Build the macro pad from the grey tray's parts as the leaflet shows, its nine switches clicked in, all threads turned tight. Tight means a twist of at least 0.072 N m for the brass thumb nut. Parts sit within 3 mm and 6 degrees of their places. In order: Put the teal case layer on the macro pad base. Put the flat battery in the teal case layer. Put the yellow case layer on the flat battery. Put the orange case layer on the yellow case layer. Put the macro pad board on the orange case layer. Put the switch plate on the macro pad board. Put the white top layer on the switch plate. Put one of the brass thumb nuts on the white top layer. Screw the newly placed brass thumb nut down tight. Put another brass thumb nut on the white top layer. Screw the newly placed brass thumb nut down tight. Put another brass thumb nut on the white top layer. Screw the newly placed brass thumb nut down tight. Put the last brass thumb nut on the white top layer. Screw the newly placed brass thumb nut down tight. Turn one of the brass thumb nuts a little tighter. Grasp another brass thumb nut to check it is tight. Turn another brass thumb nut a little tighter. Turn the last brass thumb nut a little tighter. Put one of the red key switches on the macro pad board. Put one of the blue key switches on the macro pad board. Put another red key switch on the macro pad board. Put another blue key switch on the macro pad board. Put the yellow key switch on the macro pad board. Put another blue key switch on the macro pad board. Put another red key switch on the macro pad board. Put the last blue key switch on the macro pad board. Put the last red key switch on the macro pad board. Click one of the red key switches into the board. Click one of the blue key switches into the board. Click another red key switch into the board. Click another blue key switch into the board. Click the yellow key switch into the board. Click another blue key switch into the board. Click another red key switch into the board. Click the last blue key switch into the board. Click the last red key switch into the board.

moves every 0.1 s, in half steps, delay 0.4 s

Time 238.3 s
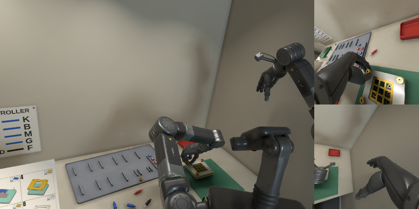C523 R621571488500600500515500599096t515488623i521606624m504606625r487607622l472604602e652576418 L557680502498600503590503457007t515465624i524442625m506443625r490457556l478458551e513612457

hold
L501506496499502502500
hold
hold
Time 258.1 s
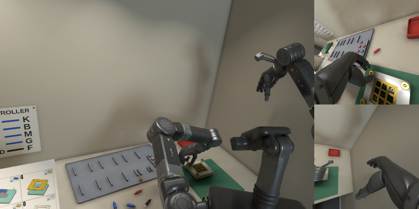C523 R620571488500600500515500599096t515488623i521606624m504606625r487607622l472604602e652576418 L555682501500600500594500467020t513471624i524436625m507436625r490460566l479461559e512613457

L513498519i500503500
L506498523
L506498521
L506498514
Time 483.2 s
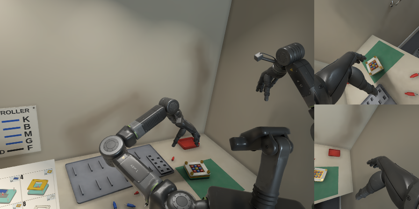C523 R620571488500600500515500599096t515488623i521606624m504606625r487607622l472604602e652576418 L545642484500600500403500477096t515513623i521394624m504394625r487393621l472396602e468626436

done
